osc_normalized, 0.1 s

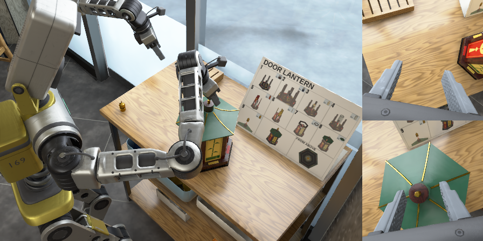R 549 -127 298, 42 4 -91, 10 -100 0, 51. L 514 175 306, 40 -10 -91, -25 -97 0, 61. Base. Camera 40 -832 1133, 33 59 -74, 87 -50 -1

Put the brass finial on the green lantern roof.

[0.011, -0.115, 0.017, 0.001, -0.001, 0.024, 0.08, -0.104, 0.055, -0.109, 0.008, 0.002, -0.067, -0.10, 0.000, 0.000, 0.000]
